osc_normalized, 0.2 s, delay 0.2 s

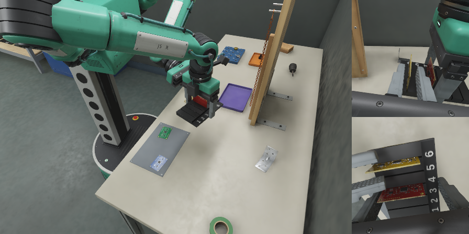R 561 -268 165, 1 0 -100, 91 -42 1, 90. L 551 -208 198, 88 -40 -25, -42 -91 -1, 20. Camera 692 -783 645, -28 65 -70, 94 34 -6

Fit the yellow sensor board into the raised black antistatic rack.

[0.000, 0.000, 0.000, 0.000, 0.000, 0.000, -0.42, -0.003, -0.003, -0.005, 0.000, 0.000, 0.000, 1.00]
